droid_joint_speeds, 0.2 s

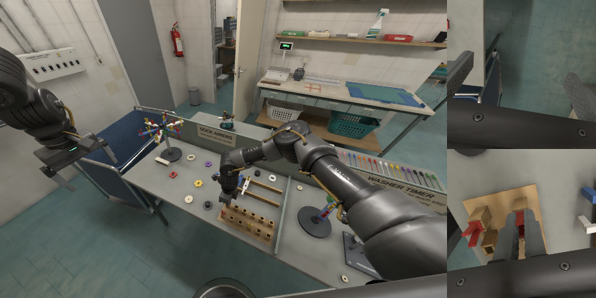R joints 82 3 -125 82 -54 -3 -68, 493 -69 920, 0 0 -100, 85 -52 0, 8. L joints 134 47 -126 119 -75 24 -151, 449 353 1269, 0 0 -100, -81 59 0, 110. Torso joints 927. Base. Camera 132 -8 1628, 72 -7 -69, -10 -99 0

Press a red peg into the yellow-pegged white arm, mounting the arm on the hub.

[0.00, 0.00, 0.00, 0.00, 0.00, 0.00, 0.00, 1.00, 0.00, 0.01, 0.00, 0.00, 0.00, 0.00, -0.01, 0.00, 0.000, 0.000, 0.000, 0.00]
